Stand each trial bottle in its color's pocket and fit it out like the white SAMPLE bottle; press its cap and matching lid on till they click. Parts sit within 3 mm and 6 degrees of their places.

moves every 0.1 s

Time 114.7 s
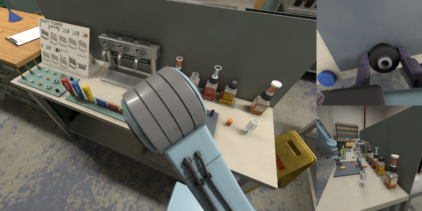C550 R508661343514596526588500452045e503545284

hold
R500492500
R501483502
R506476511
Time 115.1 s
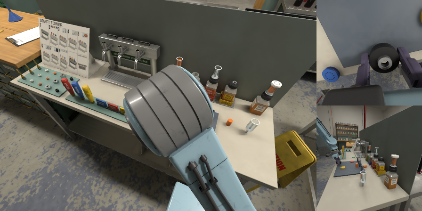C550 R508656344514596526588500453045e504543282

R512474522
R518472532500499500500
R521472539
R523474543500499500500
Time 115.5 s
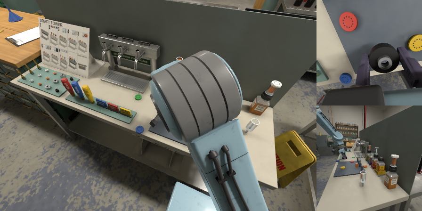C550 R516644359514596526589500453045e513539285

R523476544
R524476544500499500500
R524477544
R524479545501499500500
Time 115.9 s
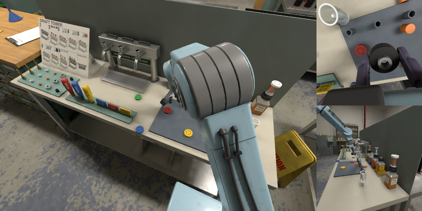C550 R527634378514596526589499455045e521541294

R524480545
R524481546500499500500
R525482546500499500500e514520529
R525485546
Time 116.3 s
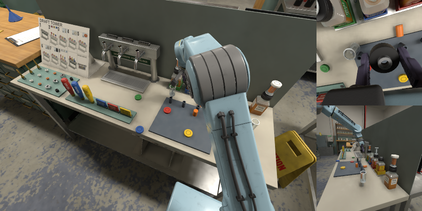C550 R537626398513596526590499456045e528548306

R524487546501498500500
R524493546
R522499542
R515507529
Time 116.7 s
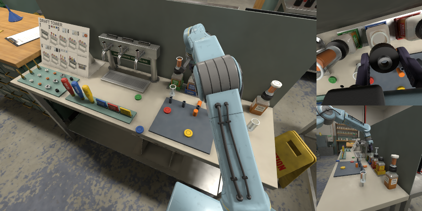C550 R547624416513596526590499457045e536561320

R508511515
R502509506
R501506502500499500500
R501504501
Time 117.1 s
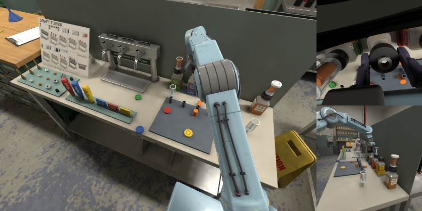C550 R549628419513596526591499458045e538567324

hold
hold
hold
R499504500
R499509499
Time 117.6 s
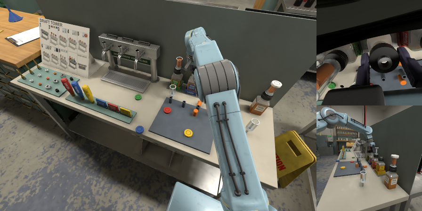C550 R549629419513596526591499458045e538567324

R499509499
R500504500
R500504500
R500505500
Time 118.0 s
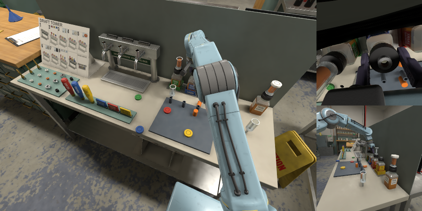C550 R548632419513596526591499458045e538567325

hold
hold
hold
R500506500
R500512500
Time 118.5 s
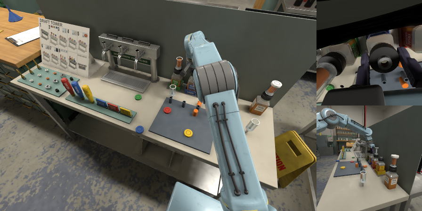C550 R548632419513596526591500458045e537568325

R500516500
R500515500
R500515500
hold
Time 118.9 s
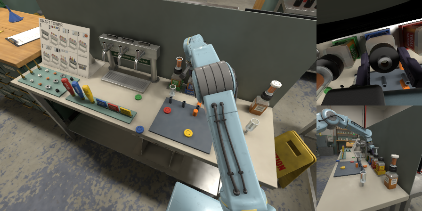C550 R548635419514595527591499458045e537569326

hold
R500507500
R500502500499500501510
R500501500499500501508
R500500500
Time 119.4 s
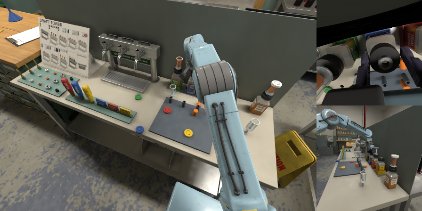C550 R548635418513596526591499458054e537569325

hold
R500497500
R498489498
R494480494501500500494
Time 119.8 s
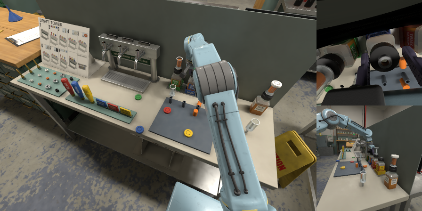C550 R548635418512596526591500458053e537568325

R485480487
R476485482502500499500
R468494479502499499500
R463501476502498499500
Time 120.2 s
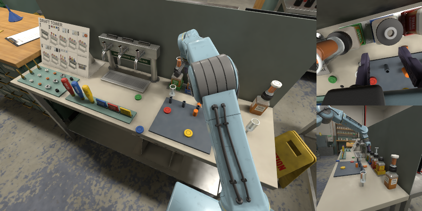C550 R539627411513595529591500459047e531559317

R462507476502499499500
R462510477502499499500
R465514479502499499500
R470517481502499499500
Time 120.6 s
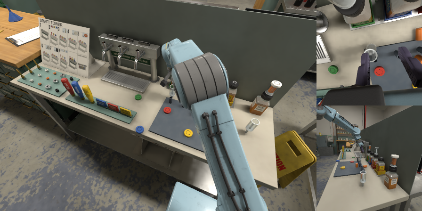C550 R523631402514594532592500460047e521554309

R478517486502499499500
R486515492
R494510497
hold
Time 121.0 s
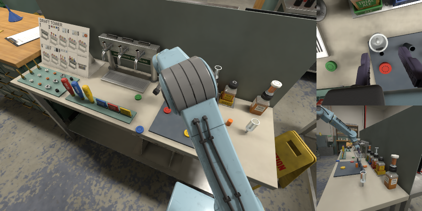C550 R516637397514593534592500461047e516554306

hold
hold
R502505502
R504510505
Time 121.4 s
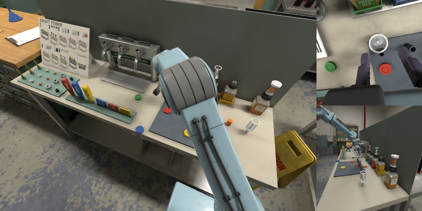C550 R516639398514593534592500461047e516555307

R505517508
R504521508
R504524509
R504524509
